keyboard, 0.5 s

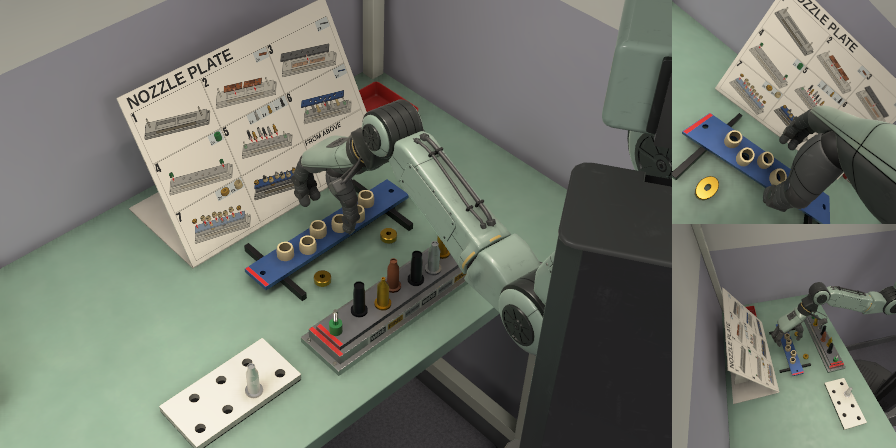R -34 1163 1225, 0 100 0, -67 0 74, 75, tips 20 9 149, 31 103 150, 8 103 150, -13 48 79. Base. Camera 1235, -1 70 71, 100 2 0

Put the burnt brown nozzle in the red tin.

> d11 r50 s15 x1
